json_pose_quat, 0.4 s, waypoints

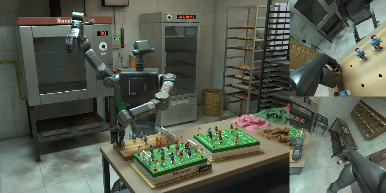R 377 -336 590, 0 0 -100, 100 0 0, 96, tips 15 -12 123, 21 106 124, 4 106 125, -13 107 122, -28 104 102. L 488 -66 42, 4 -6 -100, 83 55 0, 10, tips 15 -32 124, 24 -57 126, 6 -58 126, -10 -40 66, -22 -39 60. Base. Camera 1995 283 756, -96 -12 -26, -12 99 -1
{"right": {"position": [0.377, -0.336, 0.590], "rotation": [0.000, -0.708, -0.706, 0.001], "gripper": 0.096, "thumb": [0.015, -0.012, 0.123], "index": [0.021, 0.106, 0.124], "middle": [0.004, 0.106, 0.125], "ring": [-0.013, 0.107, 0.122], "little": [-0.028, 0.104, 0.102]}, "left": {"position": [0.488, -0.066, 0.042], "rotation": [0.032, 0.473, 0.880, -0.018], "gripper": 0.010, "thumb": [0.015, -0.032, 0.124], "index": [0.024, -0.057, 0.126], "middle": [0.006, -0.058, 0.126], "ring": [-0.010, -0.040, 0.066], "little": [-0.022, -0.039, 0.060]}, "base": [0.000, 0.000, 0.000]}

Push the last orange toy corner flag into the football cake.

{"left": {"position": [0.488, -0.065, 0.042], "rotation": [0.032, 0.473, 0.881, -0.017], "gripper": 0.000, "thumb": [0.015, -0.039, 0.123], "index": [0.023, -0.051, 0.124], "middle": [0.006, -0.053, 0.124], "little": [-0.021, -0.039, 0.059]}}
